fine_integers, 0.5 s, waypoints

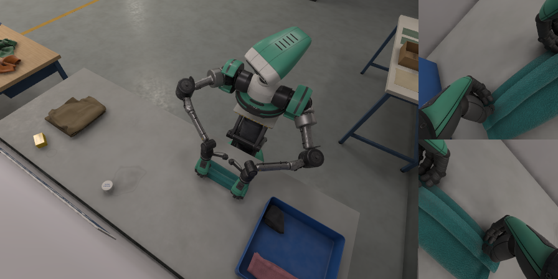R 515 -80 23, -31 -3 -95, 94 11 -32, 6, tips 15 38 123, 21 58 124, 4 59 125, -13 60 122, -28 62 109. L 524 123 24, -31 3 -95, -95 9 31, 5, tips 15 -37 123, 21 -57 124, 5 -57 124, -12 -58 121, -27 -60 109. Base. Camera 1018 168 1161, -51 -25 -82, -50 86 5
51542,-7971,2265,-19364,-21654,3503,571,1528,3780,12316,2071,5827,12445,406,5874,12453,-1251,5970,12155,-2765,6208,10941,52435,12281,2368,19554,-21558,-3400,532,1496,-3691,12337,2079,-5702,12417,452,-5742,12384,-1245,-5823,12112,-2726,-6021,10923,0,0,0

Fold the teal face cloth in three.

51013,-8057,2160,-19800,-22122,2692,3563,1512,1948,12490,2117,7232,12576,409,7215,12562,-1251,6763,12150,-2746,6966,10944,51874,12437,2235,19974,-22052,-2551,3381,1485,-2122,12421,2115,-7250,12556,388,-7227,12559,-1241,-7170,12178,-2723,-6937,10925,-16,-1,0
